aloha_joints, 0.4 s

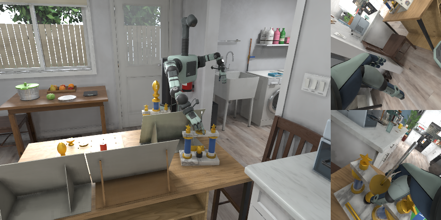R joints 101 47 0 37 -23 -26 4, 613 -576 984, 20 31 -93, 87 -50 2, 45, tips 12 0 105, 12 78 106, 5 37 55, -8 35 49. L joints 98 132 100 136 72 -27 -117, 218 400 1048, 0 1 -100, -77 64 0, 81, tips 13 10 103, 18 -89 104, 3 -90 105, -11 -90 102. Torso joints 811. Base. Camera 1197 -1530 1507, -63 70 -34, 74 67 1
[1.713, 2.307, 1.747, 2.371, 1.262, -0.478, -2.048, 1.00, 0.013, 0.010, 0.103, 0.018, -0.089, 0.104, 0.003, -0.090, 0.105, -0.011, -0.090, 0.102, 1.766, 0.827, 0.007, 0.646, -0.398, -0.459, 0.075, 0.56, 0.012, 0.000, 0.105, 0.012, 0.078, 0.106, 0.005, 0.037, 0.055, -0.008, 0.035, 0.049, 0.811, 0.000, 0.000, 0.000]

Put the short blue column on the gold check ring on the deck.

[1.713, 2.309, 1.747, 2.371, 1.262, -0.479, -2.049, 1.00, 0.013, 0.010, 0.103, 0.018, -0.089, 0.104, 0.003, -0.089, 0.105, -0.011, -0.090, 0.102, 1.831, 0.848, -0.028, 0.654, -0.403, -0.501, 0.066, 0.61, 0.013, -0.002, 0.105, 0.012, 0.081, 0.106, 0.005, 0.036, 0.062, -0.008, 0.034, 0.055, 0.811, 0.000, 0.000, 0.000]
